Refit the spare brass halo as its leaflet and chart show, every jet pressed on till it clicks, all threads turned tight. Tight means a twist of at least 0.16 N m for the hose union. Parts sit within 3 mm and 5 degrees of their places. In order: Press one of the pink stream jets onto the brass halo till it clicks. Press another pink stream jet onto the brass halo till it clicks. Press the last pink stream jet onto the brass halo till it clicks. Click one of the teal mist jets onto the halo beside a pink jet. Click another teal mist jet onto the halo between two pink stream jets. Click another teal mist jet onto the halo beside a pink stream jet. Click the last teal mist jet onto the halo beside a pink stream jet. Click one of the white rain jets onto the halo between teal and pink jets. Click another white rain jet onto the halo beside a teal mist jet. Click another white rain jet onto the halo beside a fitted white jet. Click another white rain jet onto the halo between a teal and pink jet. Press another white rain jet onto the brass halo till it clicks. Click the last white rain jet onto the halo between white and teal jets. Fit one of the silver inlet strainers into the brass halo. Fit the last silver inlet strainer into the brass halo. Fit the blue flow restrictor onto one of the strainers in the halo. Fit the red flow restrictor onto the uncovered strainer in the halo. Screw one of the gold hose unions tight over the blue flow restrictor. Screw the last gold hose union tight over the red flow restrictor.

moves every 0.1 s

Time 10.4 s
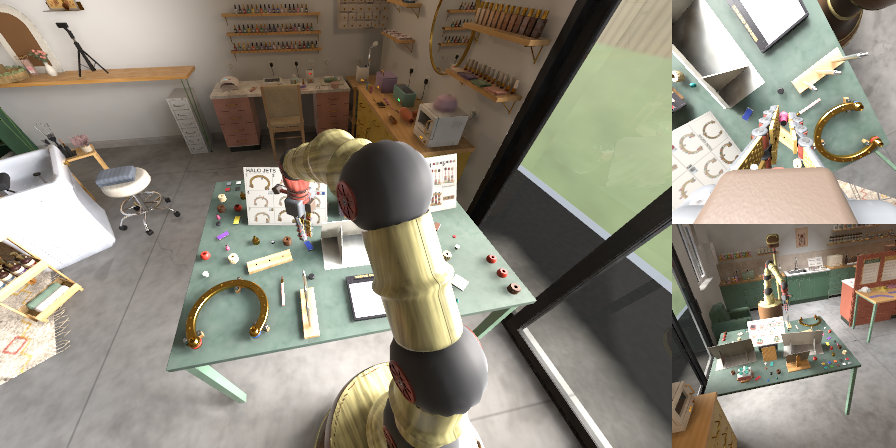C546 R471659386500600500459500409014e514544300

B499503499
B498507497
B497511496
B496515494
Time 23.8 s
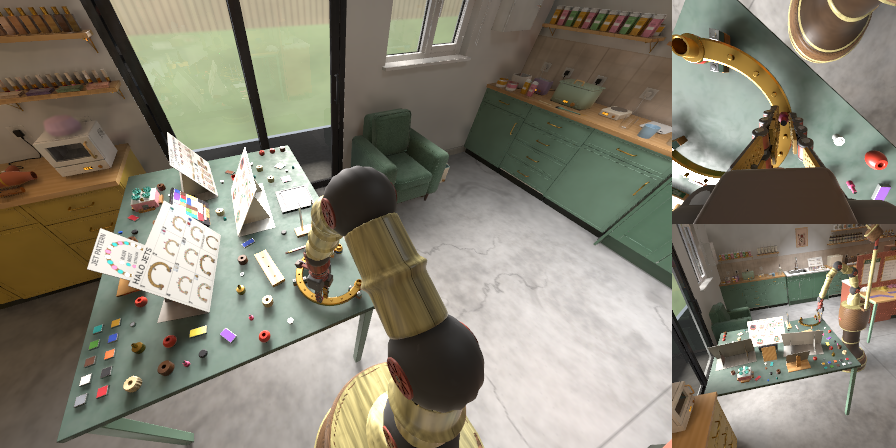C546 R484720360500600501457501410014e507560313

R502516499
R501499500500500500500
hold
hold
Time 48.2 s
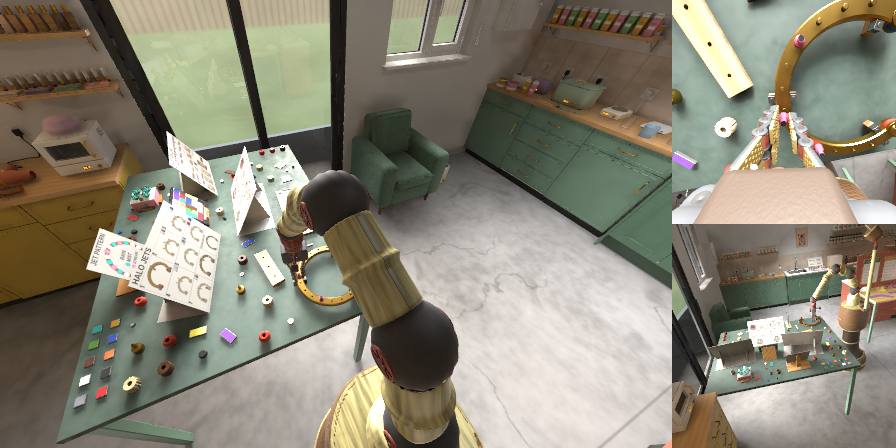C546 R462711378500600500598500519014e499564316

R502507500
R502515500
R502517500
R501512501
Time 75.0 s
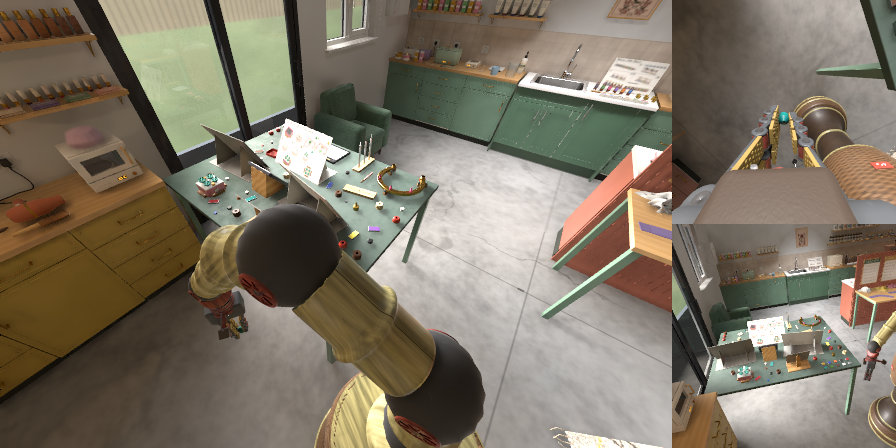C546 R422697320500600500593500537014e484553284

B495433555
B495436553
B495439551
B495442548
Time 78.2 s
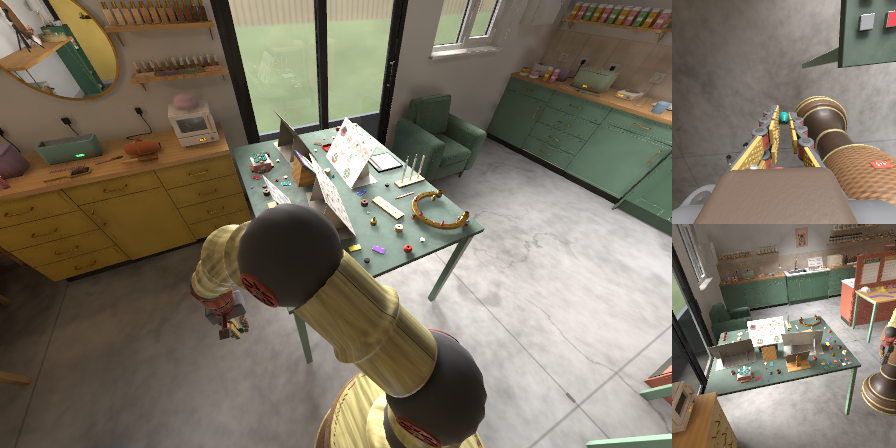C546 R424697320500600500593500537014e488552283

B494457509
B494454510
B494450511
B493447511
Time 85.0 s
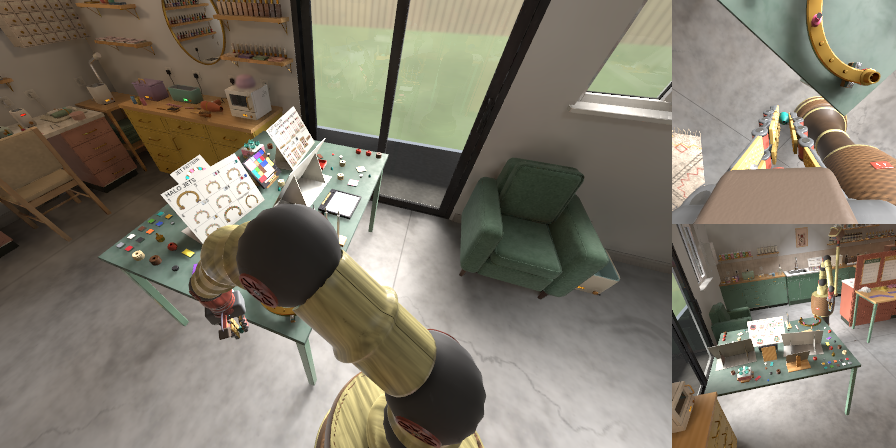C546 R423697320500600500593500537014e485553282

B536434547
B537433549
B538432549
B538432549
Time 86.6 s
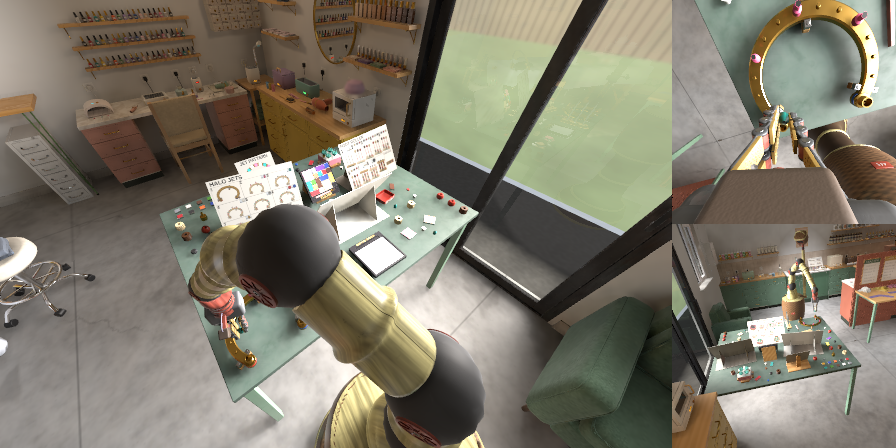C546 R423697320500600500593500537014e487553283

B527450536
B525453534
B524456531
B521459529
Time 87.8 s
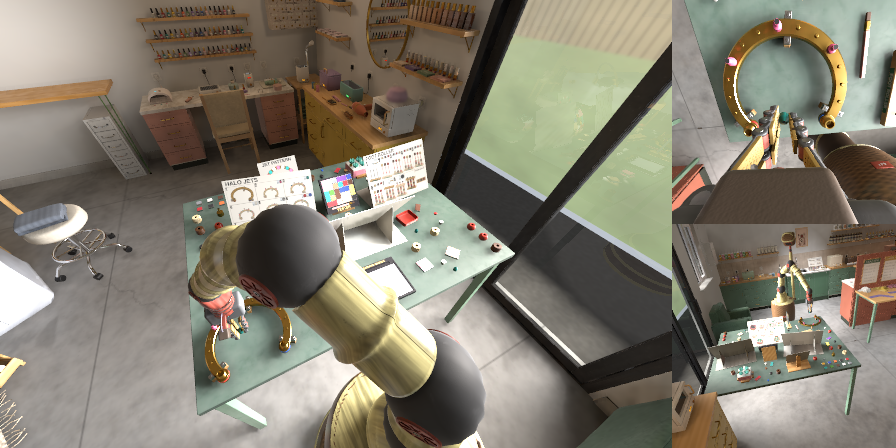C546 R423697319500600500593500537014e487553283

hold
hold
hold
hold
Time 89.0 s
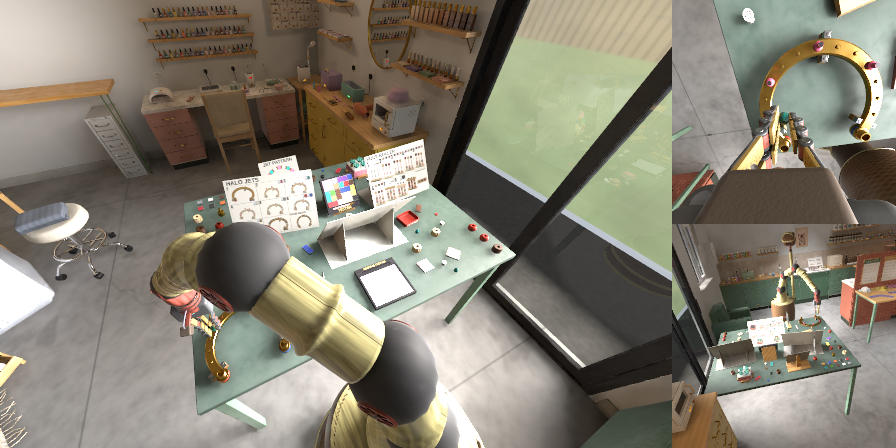C546 R397700323501600500595499531014e472563287

R460509504
R476516502
R492520500501501502500
R501518499
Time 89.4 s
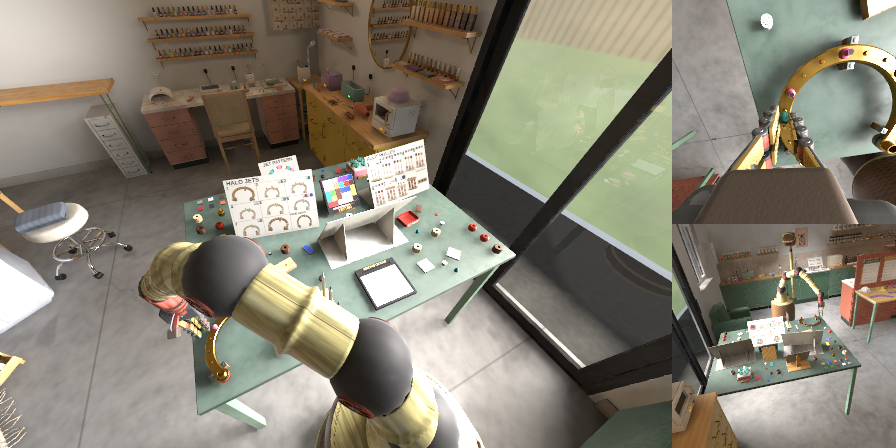C546 R388708324500600500596500529014e464572289

R503511499
R502507500500500500500
R501505500
hold
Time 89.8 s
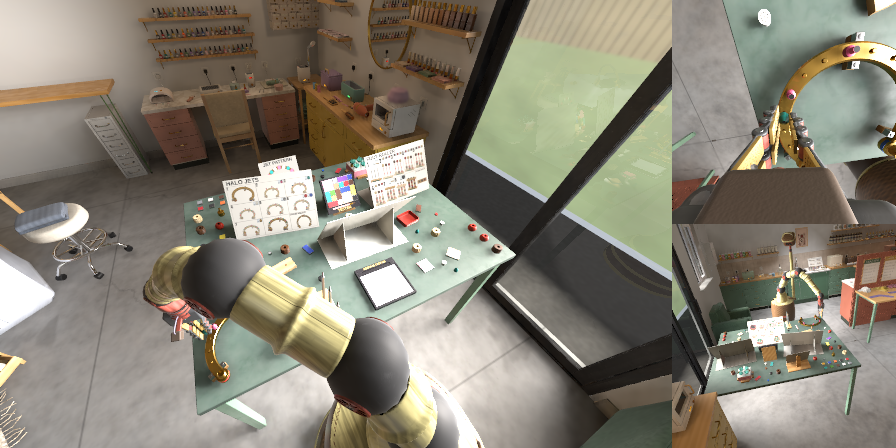C546 R388711324500600500596500529014e462574290

hold
hold
hold
hold
hold
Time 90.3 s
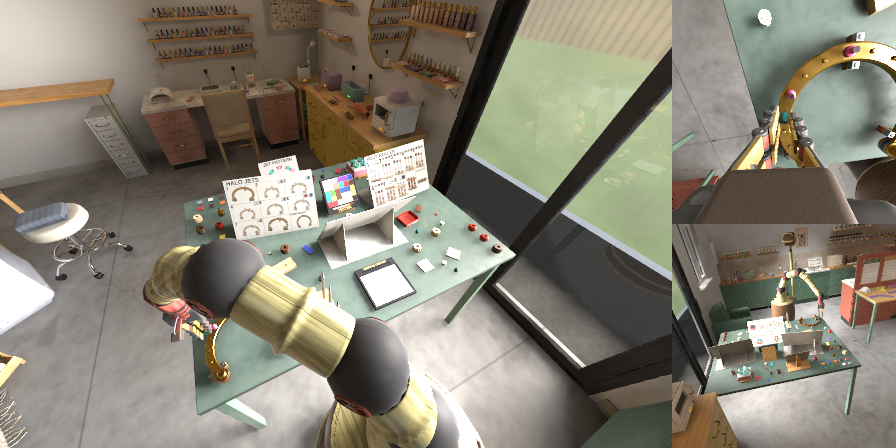C546 R388712324500600500596500529014e462574290

hold
hold
R503507496
R504515493
R504518494
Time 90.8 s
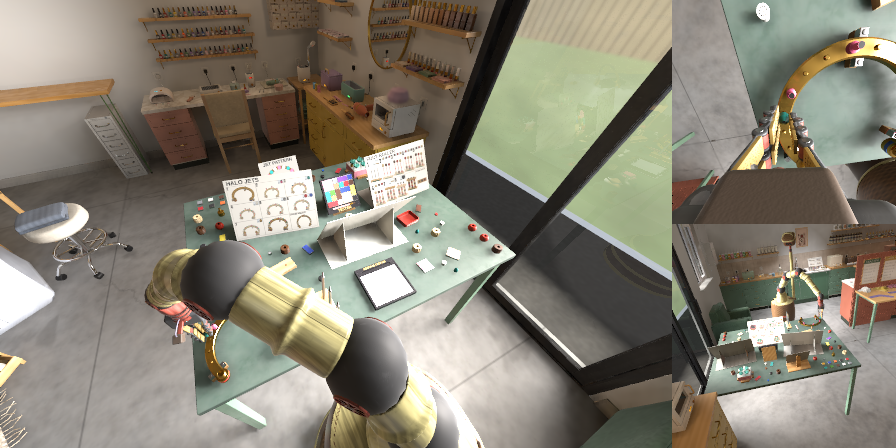C546 R388715322500600500596500529014e461576290

R502513497
R502509499
R502508499
R501507500
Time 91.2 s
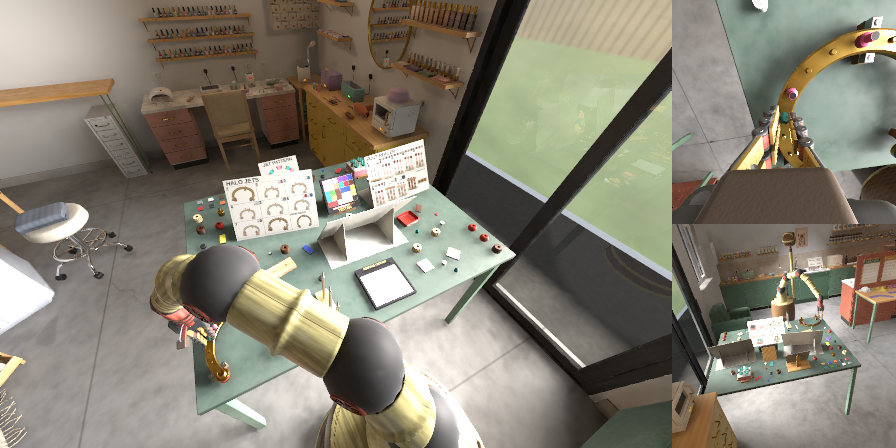C546 R388720322500600500596500529014e459578290

R502510499
R502514499
R502516499
R502515499
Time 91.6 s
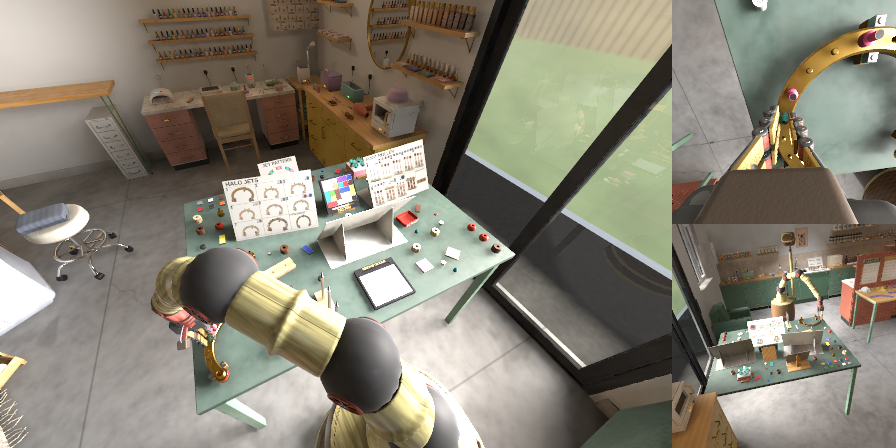C546 R387722323500600501596500529014e456580292

hold
R502507499
R502503499
R502499499
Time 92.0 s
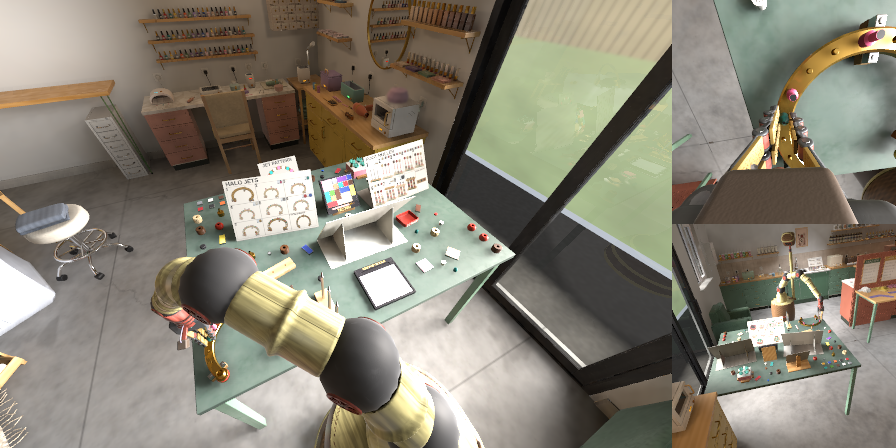C546 R387722323500600501596500529014e457580291

R502496499
R502495499
hold
hold
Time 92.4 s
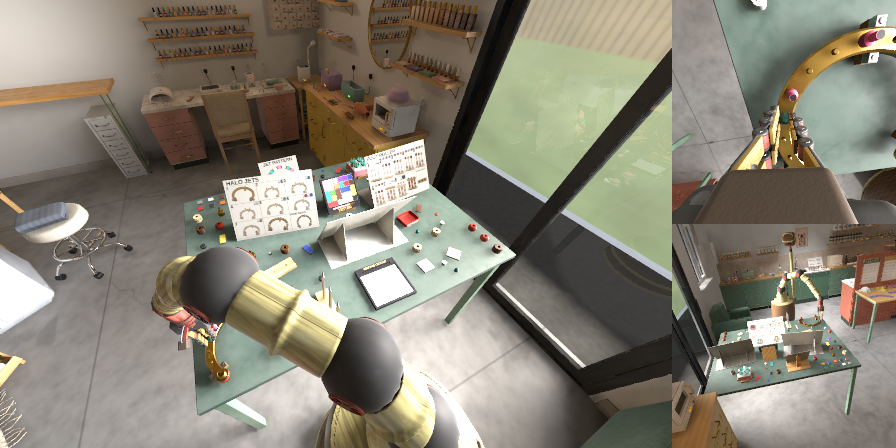C546 R389722322500600500596500529014e459579290

R502495499500500501513
hold
hold
hold
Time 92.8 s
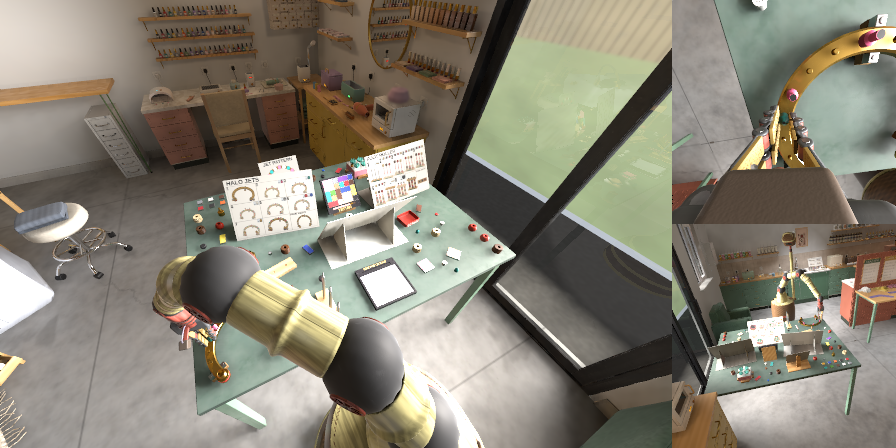C546 R389722322500600501596500529014e460579290

hold
hold
hold
hold
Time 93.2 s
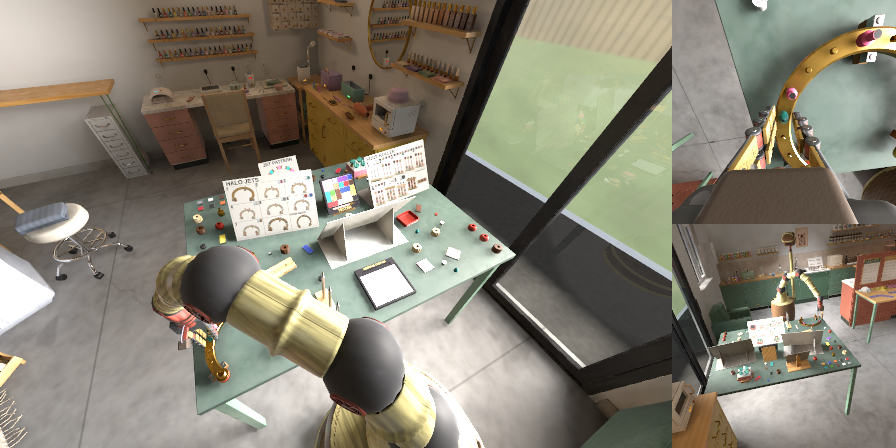C546 R389721322499600500596500529027e459579291

R501492499
R501479499
R501464499500500500500
R502453499
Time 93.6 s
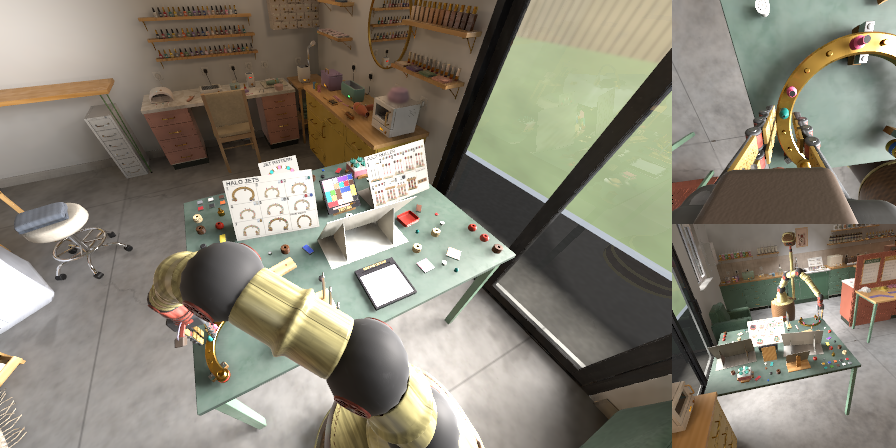C546 R389716322499600500596500529027e462574289

R502446500
R501443500
R502442500
R504442500
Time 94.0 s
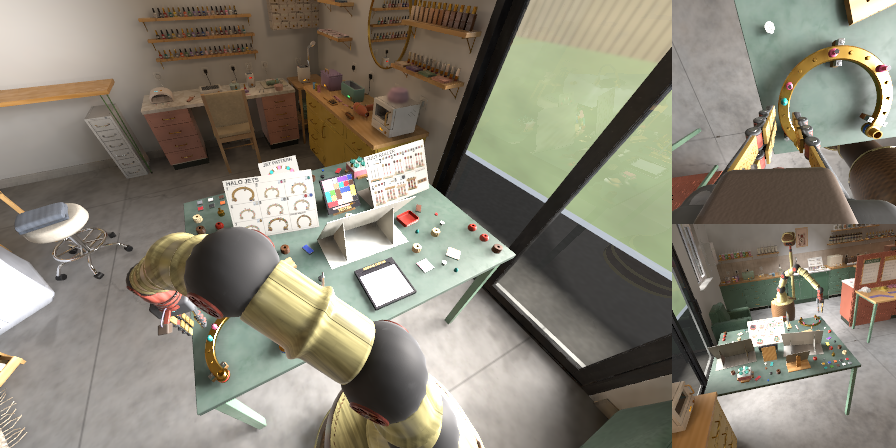C546 R389691322499600500596501529027e470563286

R511444503499501499500
R520446506499503499500
R531454509500505500500
R542464512500507500500
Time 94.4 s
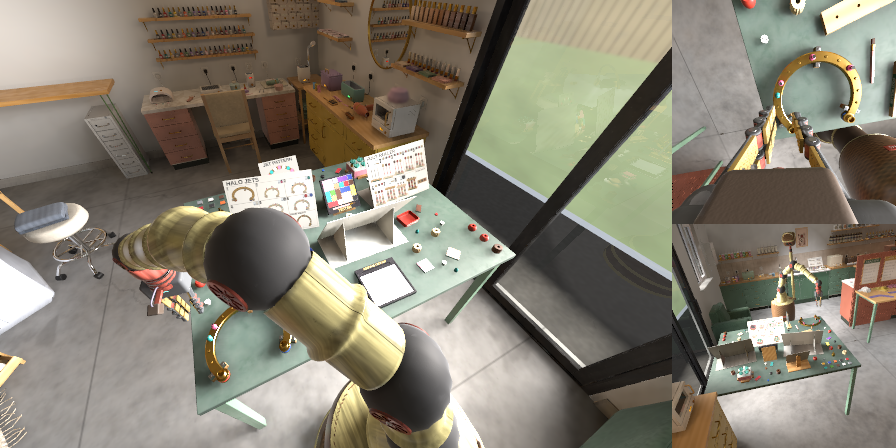C546 R396670324499600500597501526027e482552283

R550477515500508499500
R553488517500508499500
R554495517500508499500
R555498517500508499500
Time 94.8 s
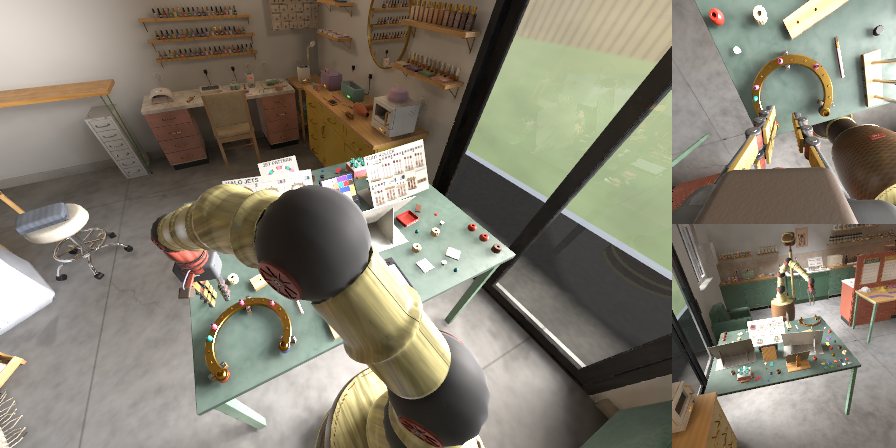C546 R414664330499600500599501516027e496544281

R556499517500508499500
R556499517500509499500
R556499517500509499500
R556499517500508499500
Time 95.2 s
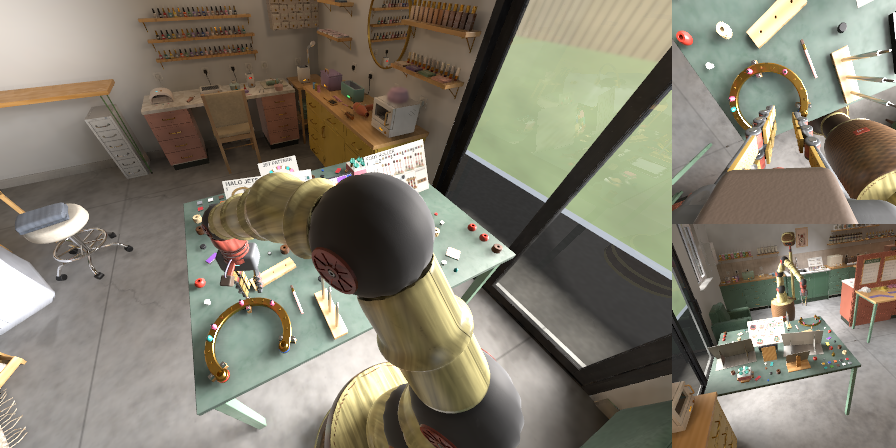C546 R439664338499600500600501502027e508540279

R556499517501508499500
R556499517501508499500
R556499517500509499500
R556499517500509499500
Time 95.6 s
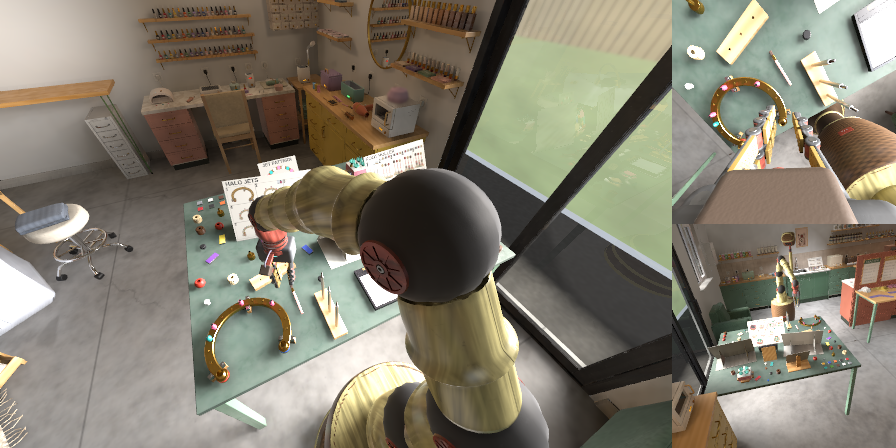C546 R459664344499600500600501492027e519538277

R556499518501508499500
R556499517501508499500
R556499517500509499500
R556499517500509498500
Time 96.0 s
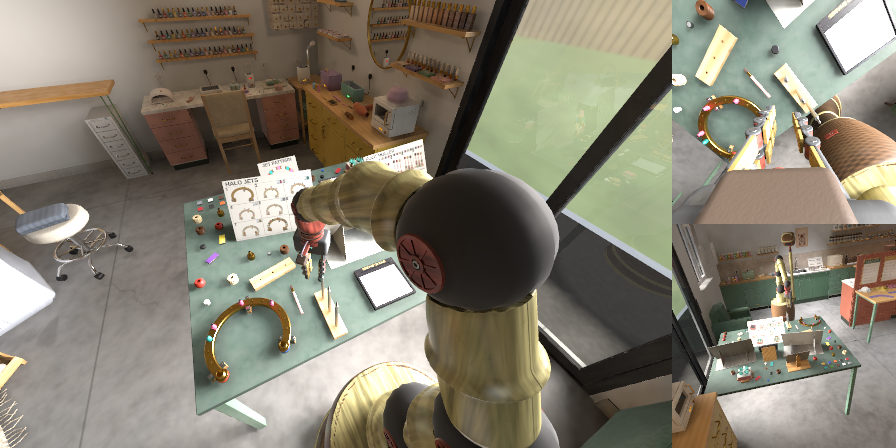C546 R484664352498600500597501478027e526536275

R556499518500508498500
R556499518500508499500
R557499517501508499500
R557499517501509498500
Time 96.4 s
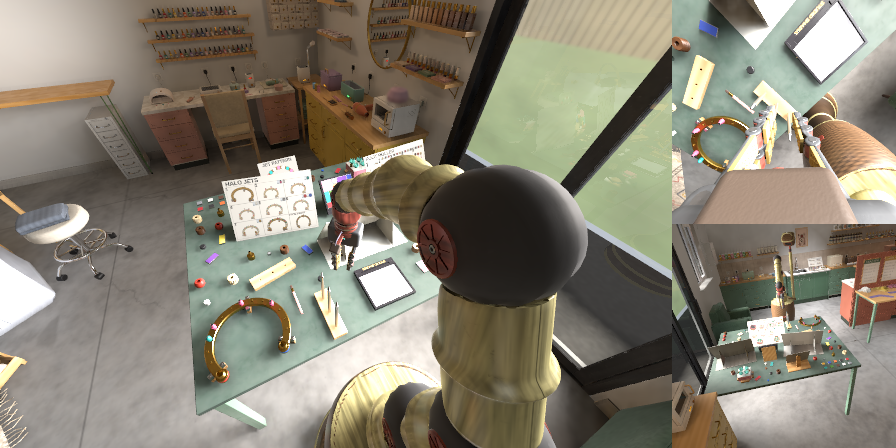C546 R504664359498600499595501467027e531536275

R556499517500509498500
R556499518500508499500
R556500518500508499500
R556499517501509499500
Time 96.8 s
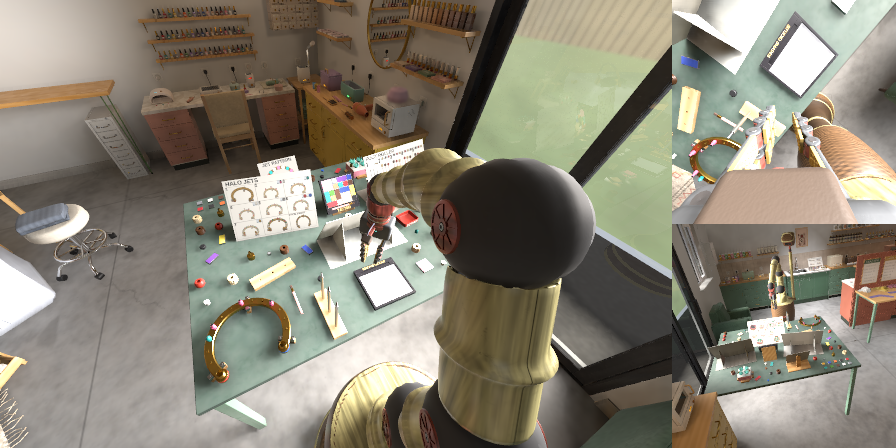C546 R527664366498600499590501456027e535537280

R556499517501509498500
R556499517500508498500
R555499517500508498500
R555499518500508499500
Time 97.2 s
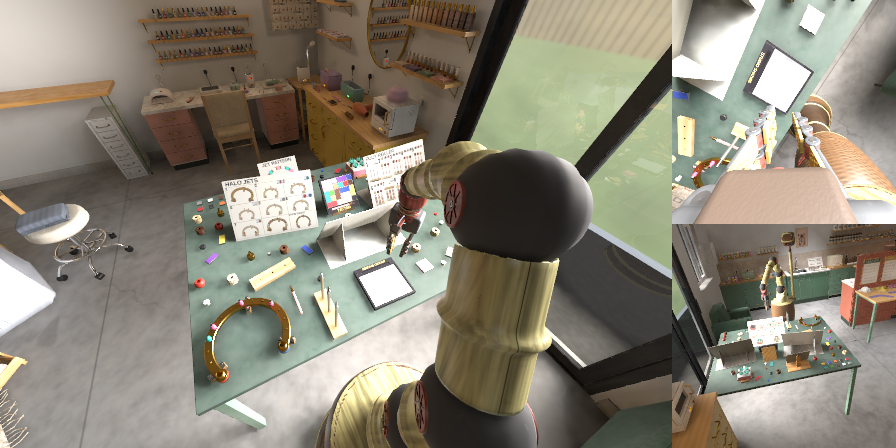C546 R553664374499600499583501444027e540539286

R555499518501509499500
R556499518501509499500
R555499517500508498500
R555499517500508498500
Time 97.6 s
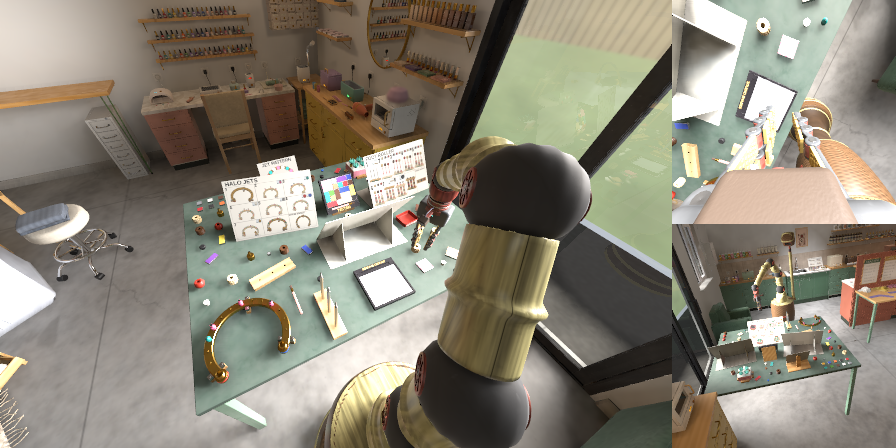C546 R575664381499600499575501434027e548542295

R554499517501508499500
R555498517501509499500
R555498516500509499500
R554499517500508499500
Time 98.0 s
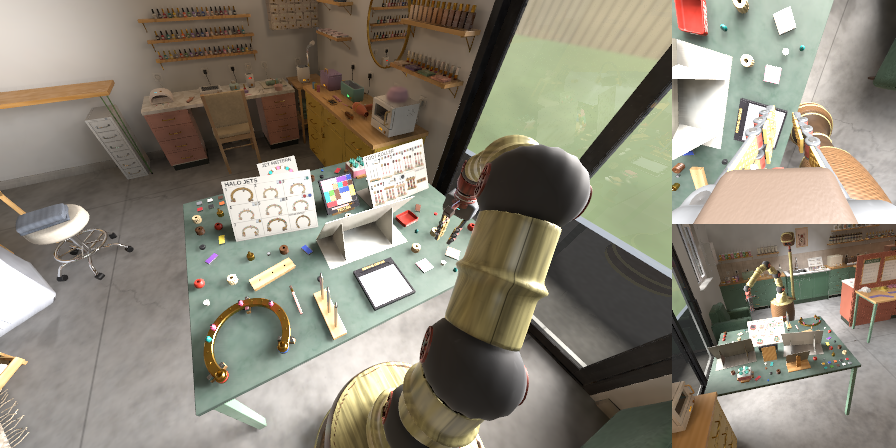C546 R598664388499600499566501425027e559548303

R554501517501508499500
R553503516501508498500
R551510515500508498500
R548520514500508499500
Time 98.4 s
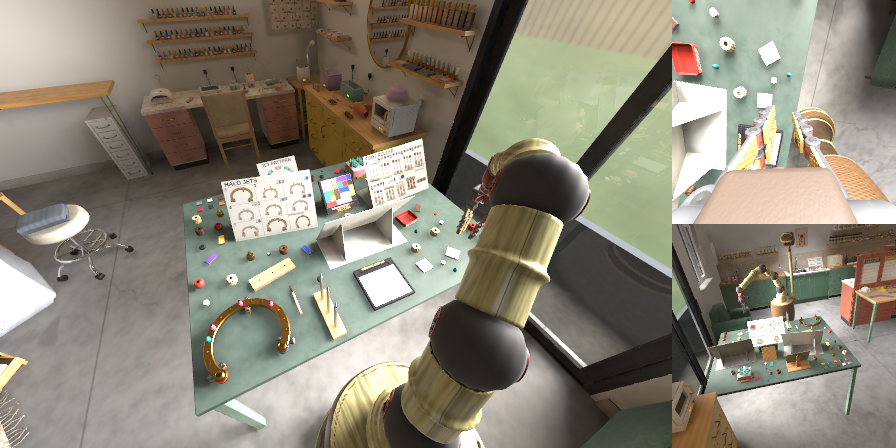C546 R620666395499600499557500418027e570556312

R540534512501506499500
R529544509501504499500
R517551505501503499500
R507554502
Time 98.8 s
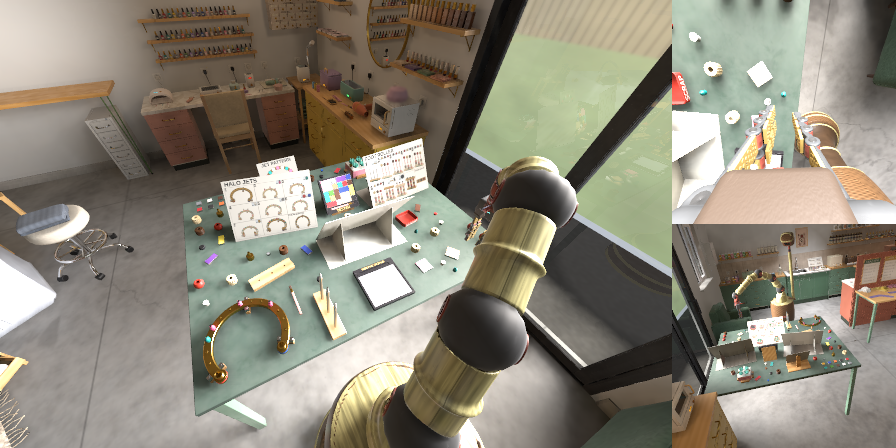C546 R633684399499600499551500414027e580568320

R501555500
R499556499
R499553499
R498547499
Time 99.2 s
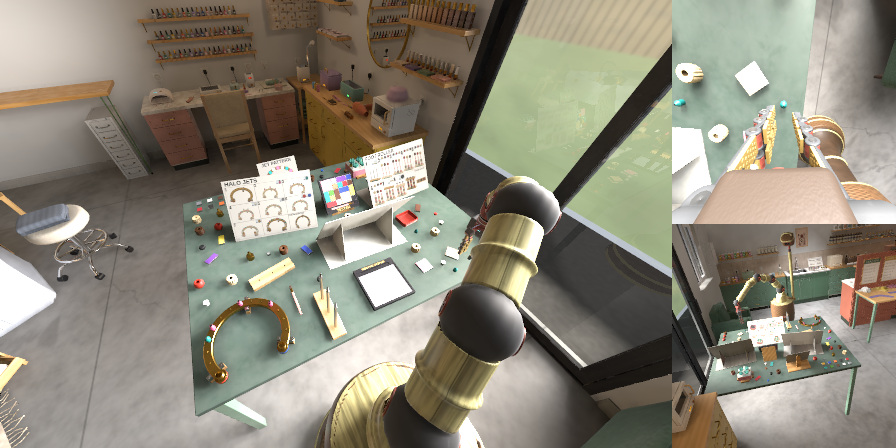C546 R634707399499600500551500414027e585580327

R498535499
R498523499
R499513499
R499508498
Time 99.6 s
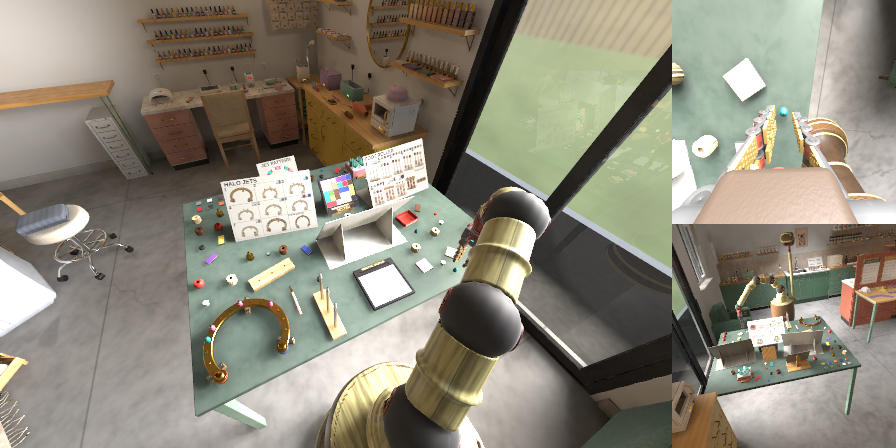C546 R634719399500600500551500414027e586586329

R499504499
hold
hold
hold
hold
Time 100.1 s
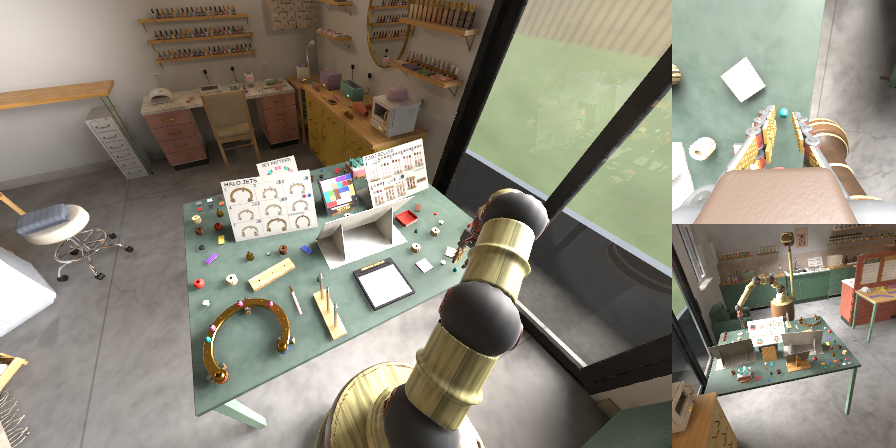C546 R634720400500600500551500414027e587587330

hold
R499498498
R498498498
hold
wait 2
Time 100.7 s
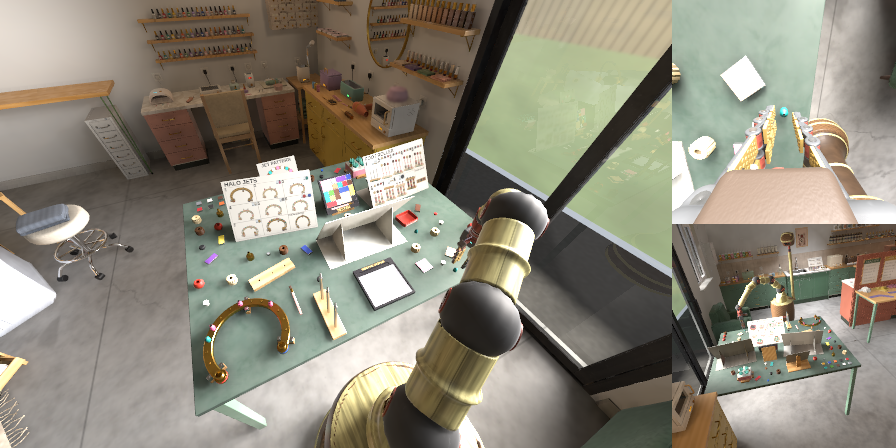C546 R633720399500600500551500414027e587586330

R497508497
R494519496
R494524496
R497519498
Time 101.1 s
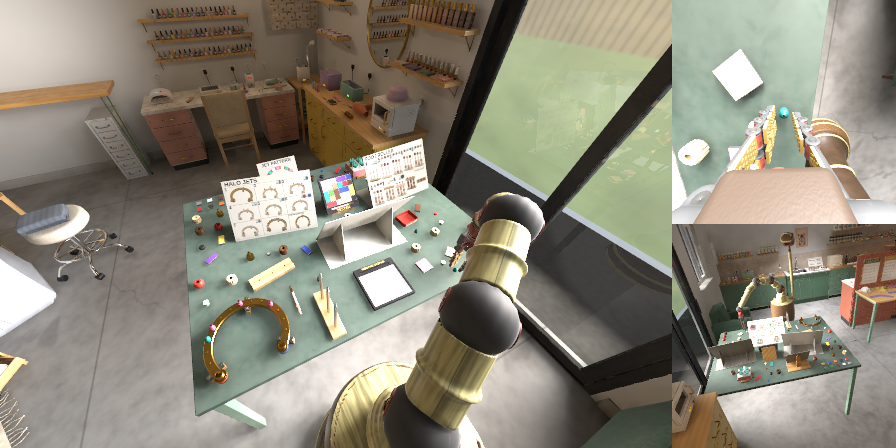C546 R632727399500600500551500414027e587590331

R498513498
R499507498
R499502499
hold
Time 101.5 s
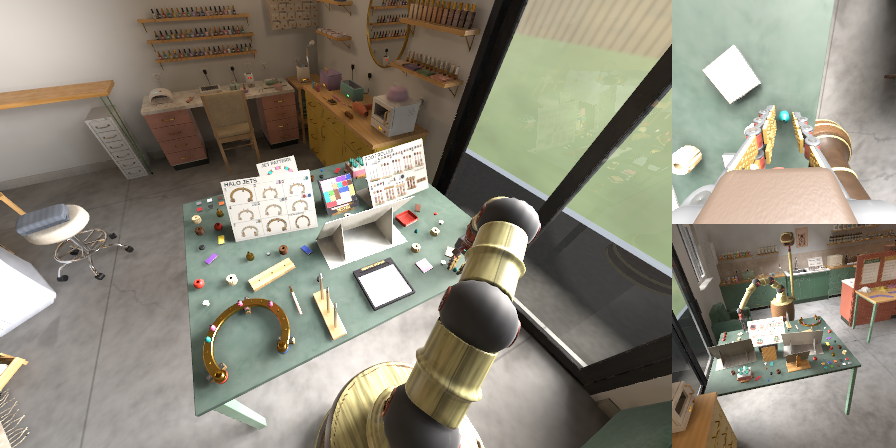C546 R632731398500600500551500414027e588592332

hold
hold
R500498498500500500473
hold
hold
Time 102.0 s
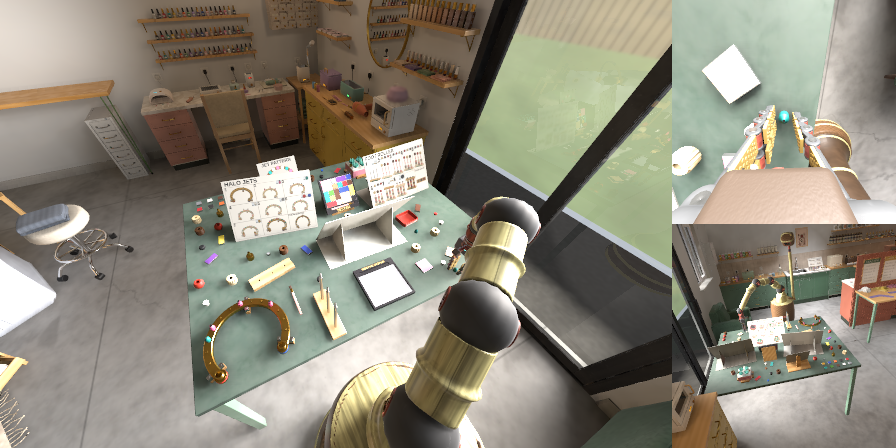C546 R632732398500600500551500414027e588593332

hold
R499498499
hold
hold
